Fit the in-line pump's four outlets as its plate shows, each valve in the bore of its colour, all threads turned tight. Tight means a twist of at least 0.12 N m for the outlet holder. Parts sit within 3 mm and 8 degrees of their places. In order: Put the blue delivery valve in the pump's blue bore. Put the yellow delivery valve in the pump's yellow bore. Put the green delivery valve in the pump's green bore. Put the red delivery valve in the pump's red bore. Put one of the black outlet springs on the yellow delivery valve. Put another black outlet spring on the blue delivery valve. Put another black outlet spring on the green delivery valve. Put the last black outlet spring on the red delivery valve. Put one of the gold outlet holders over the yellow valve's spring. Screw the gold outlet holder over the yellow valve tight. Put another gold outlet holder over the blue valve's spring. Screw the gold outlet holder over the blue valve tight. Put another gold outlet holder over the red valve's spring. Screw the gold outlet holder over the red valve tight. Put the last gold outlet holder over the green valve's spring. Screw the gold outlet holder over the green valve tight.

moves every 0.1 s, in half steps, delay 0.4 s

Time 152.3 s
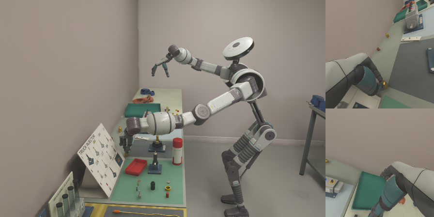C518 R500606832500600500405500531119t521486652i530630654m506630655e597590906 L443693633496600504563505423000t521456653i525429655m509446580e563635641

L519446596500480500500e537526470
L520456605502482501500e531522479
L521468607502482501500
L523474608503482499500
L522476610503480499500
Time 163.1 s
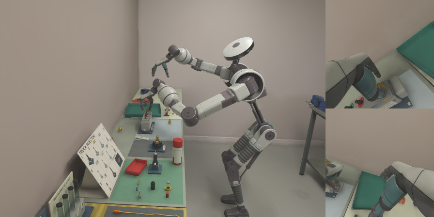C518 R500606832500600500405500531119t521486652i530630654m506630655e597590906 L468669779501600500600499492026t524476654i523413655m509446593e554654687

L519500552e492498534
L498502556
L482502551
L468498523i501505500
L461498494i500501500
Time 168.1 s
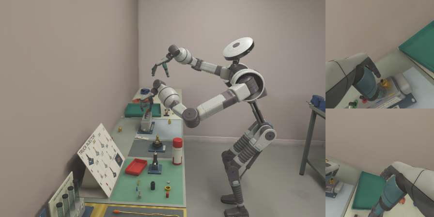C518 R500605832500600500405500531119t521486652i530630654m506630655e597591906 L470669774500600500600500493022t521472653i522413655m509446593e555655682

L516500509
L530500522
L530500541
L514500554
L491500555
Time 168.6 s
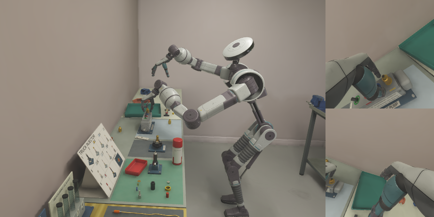C518 R500605832500600500405500531119t521486652i530630654m506630655e597591906 L472669773500600500600500492021t521471653i522413655m509446593e556656680

L474502543i501507499e486484537
L462500512
L462498483i500501500
L473500458
L488500447
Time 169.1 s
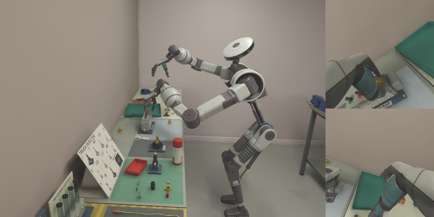C518 R500605832500600501405500531119t521486652i530630654m506630655e597591906 L475670782500600500600500493023t521471653i522411655m509446593e555657687

L510500448
L525502458t497494499
L536502487
L539500515t500499500e504506495
L528500541
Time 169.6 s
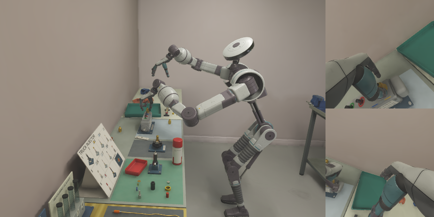C518 R500605832500600500405500531119t521486652i530630654m506630655e597590906 L469669778501600500600499492026t524476654i522413655m509446593e554655686

L511500555
L491502555
L477502542
L462498512
L461498485
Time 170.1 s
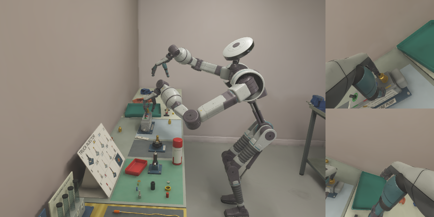C518 R500605832500600500405500531119t521486652i530630654m506630655e597590906 L476669776500600500600500493022t521471653i522410655m509446593e556657681

L472500459
L488502447
L509502445e514506447
L524502456t496495499e515508450
L536500487t498497499
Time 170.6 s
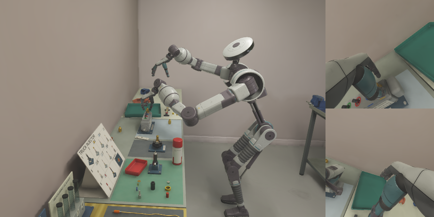C518 R500605832500600500405500531119t521486652i530630654m506630655e597590906 L470669783501600499600499492021t521471653i522413655m509446593e554655689

L540502518t500499500
L529500543
L512500553
L491500555
L475502542i501507499
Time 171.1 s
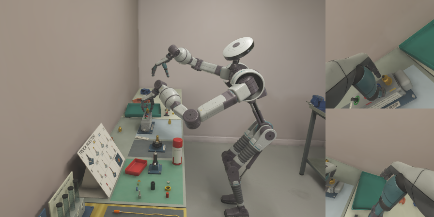C518 R500606832500600500405500531119t521486652i530630654m506630655e597590906 L472670773500600500600500493021t521471653i522413655m509446593e556656679

L464500513
L461500483i500501500
L471498457i500499500e500492470
L486500446e507498455
L508500447t497498499e513506449
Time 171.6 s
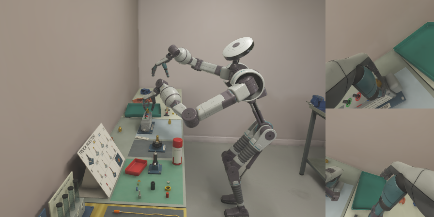C518 R500606832500600500405500531119t521486652i530630654m506630655e597590906 L474670784501600500600499492021t521471653i522413655m509446593e554656689

L525502458t496494499e516512454
L538502488
L538500517t500499500
L527500542
L512500553
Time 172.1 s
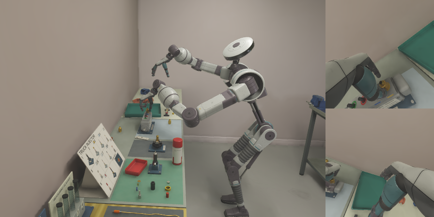C518 R500605832500600500405500531119t521486652i530630654m506630655e597590906 L469670775500600500600500493024t522473654i523413655m509446593e555655683

L492502553
L475502542i501506500
L464500513i500503500
L461498485i500501500
L473500458
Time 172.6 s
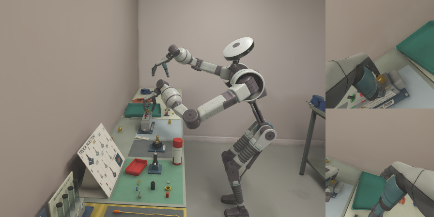C518 R500605832500600500405500531119t521486652i530630654m506630655e597590906 L476669779500600500600500493024t521470653i522408655m509446593e556657684

L489500445e507498455
L509502445
L523502458t497495499
L538502488
L538500517
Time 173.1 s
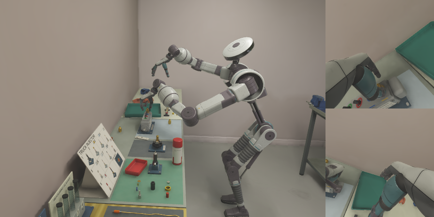C518 R500605832500600500405500531119t521486652i530630654m506630655e597590906 L469670781501600500600499492023t524473654i523413655m509446593e554655688

L527500542
L512500553
L491500555
L475502542i501506499
L464500513e488482517
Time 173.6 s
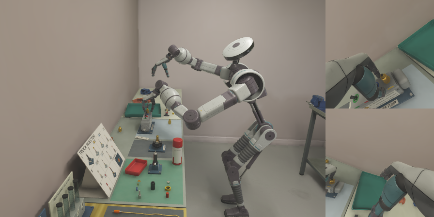C518 R500605832500600500405500531119t521486652i530630654m506630655e597591906 L474670774500600500600500492021t521471653i523413655m509446593e557657680

L462500483
L471498457
L488500447
L509500445t498498500
L522502455t497494499
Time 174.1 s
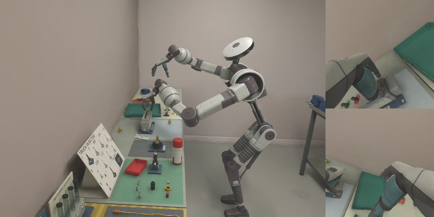C518 R500606833500600500405500531119t521486652i530630654m506630655e597590906 L472670784501600499600499492021t521471653i523413654m509446593e554655689

L521502477
L509500493t500499500
hold
hold
hold
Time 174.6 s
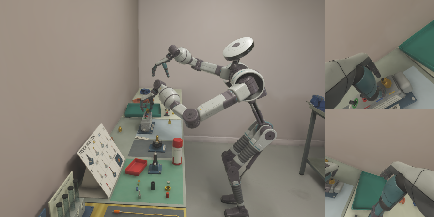C518 R500605832500600500405500531119t521486652i530630654m506630655e597590906 L470670773500600500600500493022t521472653i523413654m509446593e556656681

L500500511500514500500
L501500522500526500500
L502500531502534501500
L502502531502532501500
L502500520502520501500
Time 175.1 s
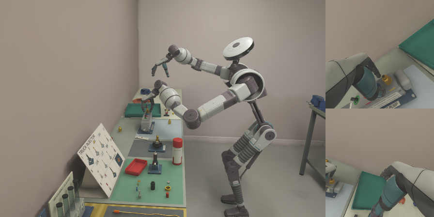C518 R500605832500600500405500531119t521486652i530630654m506630655e597590906 L472670772500600500600500492021t521471653i523413654m509446593e556656680

L501500507e497492497
Le498494495
hold
hold
Lt500497500i500502500
